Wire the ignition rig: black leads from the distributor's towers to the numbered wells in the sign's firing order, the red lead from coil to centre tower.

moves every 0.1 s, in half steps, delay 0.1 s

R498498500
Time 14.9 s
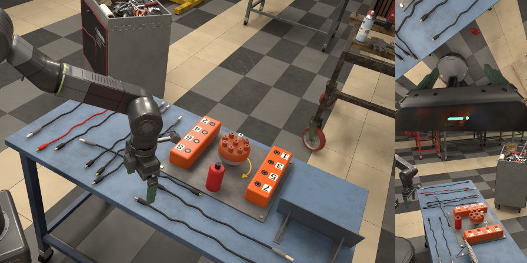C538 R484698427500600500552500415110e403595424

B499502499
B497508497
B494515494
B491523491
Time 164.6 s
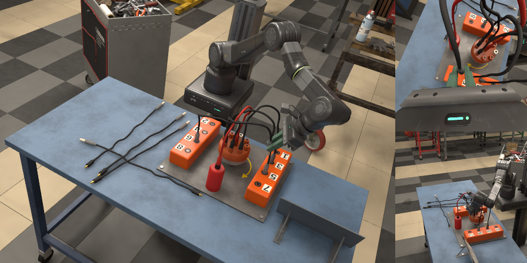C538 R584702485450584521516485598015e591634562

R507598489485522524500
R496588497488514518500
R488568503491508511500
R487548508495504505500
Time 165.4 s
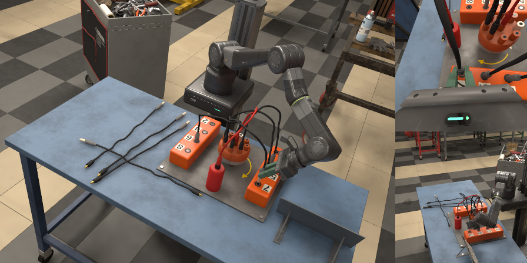C538 R583728483439576521533501594015e597651554

R500498502
hold
R498500502
R498504502502500498500
R498510502504500498500
R498512502
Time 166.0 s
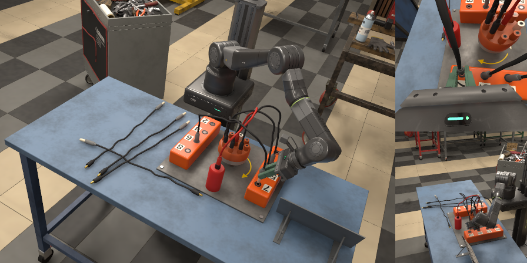C538 R584729483439576522533499594015e597652554

R498512502
R498512502
R498512502
hold
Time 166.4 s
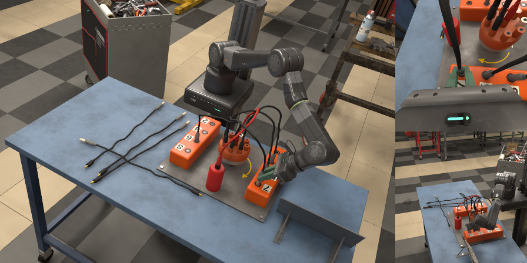C538 R584732483440576522533499594015e597654553

hold
hold
R498508502
R498518502
R498524502
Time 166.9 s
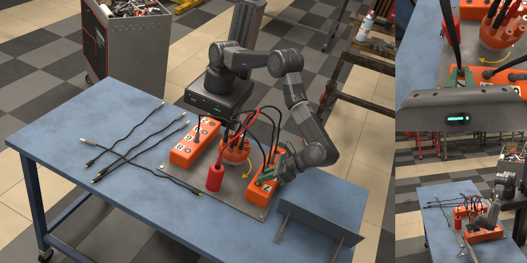C538 R584734483439576522533499594015e597654552

R498526502
R498524502
R498530502
R498532502
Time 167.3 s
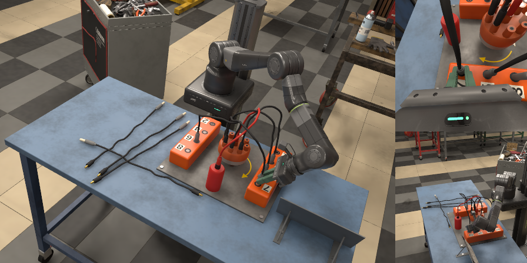C538 R584735483438576522533499594015e598656552

R496534502
hold
hold
R498512502
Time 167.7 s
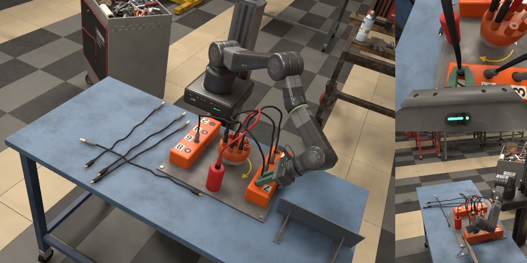C538 R584737483439576522533499594015e598657551

R498502502502500498510
R498500502
R498498502500500498500
hold
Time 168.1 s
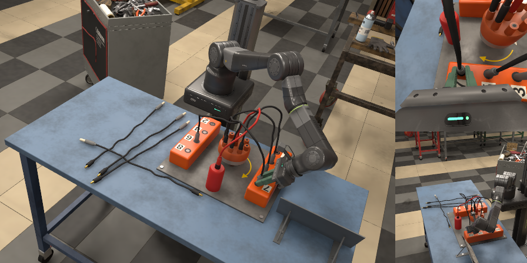C538 R584738483439576522533499594025e598657552

hold
hold
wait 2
R499498504
hold
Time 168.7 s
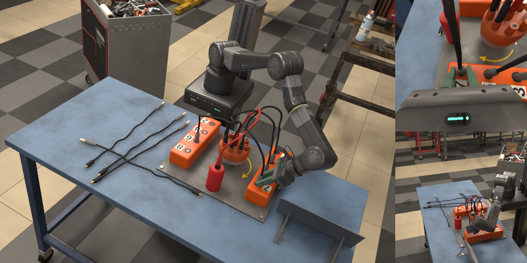C538 R583737483439576522533499594025e598656552

hold
R498498502
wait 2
R514478496
R531456490
R545436486500498498500
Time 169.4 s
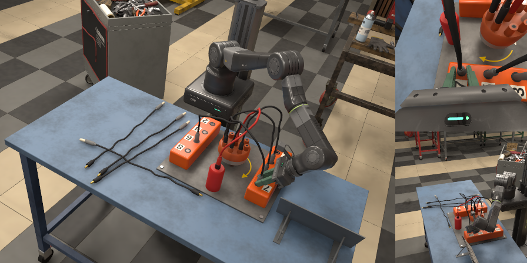C538 R584736482439576522533499594025e598656552

R549420486501496494519
R538402495504490483500
R521390505507486473521
R498384518508482469500
